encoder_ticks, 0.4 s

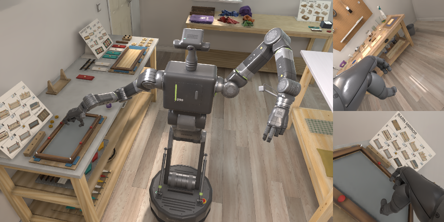R joints -30 40 52 116 14 -91 53, 195 -671 108, 0 -15 -99, 17 -97 15, 36, tips 16 11 115, 15 82 116, 6 43 74, -10 40 66, -22 39 60. L joints 17 147 -26 118 -18 36 145, 330 393 361, 0 0 -100, -95 30 0, 46, tips 15 -16 124, 24 -77 125, 6 -77 125, -10 -40 66, -22 -39 60. Torso joints 384. Base. Camera 1207 92 1119, -77 -14 -62, -19 98 1
1708,2506,2643,3367,2202,1012,2655,36,16,11,115,15,82,116,6,43,74,-10,40,66,-22,39,60,2238,3718,1757,3395,1843,2461,3703,46,15,-16,124,24,-77,125,6,-77,125,-10,-40,66,-22,-39,60,384,0,0,2048

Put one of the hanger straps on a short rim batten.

1678,2588,2757,3119,2433,1205,2364,20,16,21,105,16,72,106,6,43,74,-10,40,65,-21,39,59,2237,3718,1757,3395,1843,2460,3703,46,15,-16,124,24,-76,125,6,-77,125,-10,-40,66,-21,-39,59,384,0,0,2048
